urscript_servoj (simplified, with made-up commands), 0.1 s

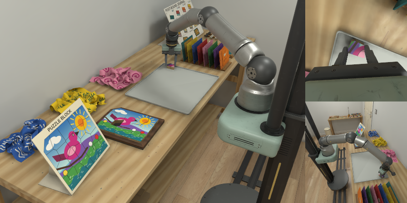R joints 31 66 -3 56 3 58 29, 625 -366 831, 1 0 -100, -89 -46 0, 44. Torso joints 541. Base. Camera -132 1209 1651, 41 -74 -53, -87 -49 1
servoj([0.5364, 1.1527, -0.0500, 0.9729, 0.0550, 1.0117, 0.5033])
rq_move(152)
set_torso([0.541])
set_base([0.000, 0.000, 0.0000])

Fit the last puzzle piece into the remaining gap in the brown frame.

servoj([0.5360, 1.1383, -0.0508, 0.9759, 0.0551, 1.0231, 0.5032])
rq_move(160)
